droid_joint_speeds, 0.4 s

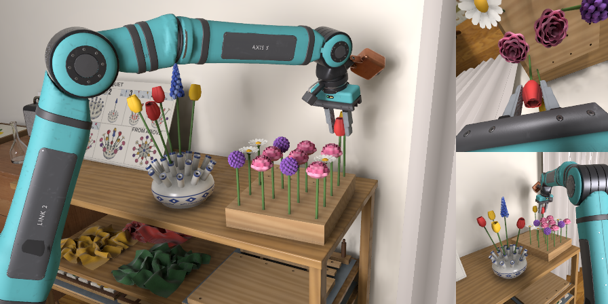R joints -40 18 80 7 67 -26, 681 560 209, 13 26 -96, -90 43 0, 34. Base. Camera 740 -611 570, -28 90 -34, 96 28 -6

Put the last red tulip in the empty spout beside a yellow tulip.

[0.00, 0.00, -0.13, 0.00, 0.14, 0.01, 0.78, 0.000, 0.000, 0.000]
